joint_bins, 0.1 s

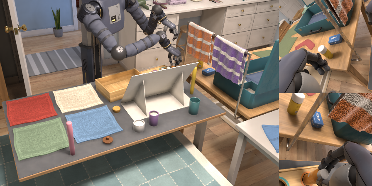R joints 56 12 -68 89 33 -72 40, 563 65 112, 0 0 -100, 87 48 0, 13, tips 15 31 124, 23 59 125, 7 59 125, -10 43 56, -22 42 51. L joints 14 32 -10 143 19 -110 38, 429 249 203, 8 1 -100, -98 -17 -8, 42, tips 15 -18 124, 24 -75 125, 6 -75 125, -10 -40 66, -21 -39 59. Torso joints 731. Base. Camera 1304 -1603 1004, -44 72 -53, 85 53 3

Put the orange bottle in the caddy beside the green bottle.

127 128 128 127 128 129 128 1 128 128 128 128 128 128 128 128 128 128 128 128 128 128 128 128 128 128 128 128 128 128 111 128 128 128 128 128 128 128 128 128 128 128 128 128 128 128 128 128 128 128
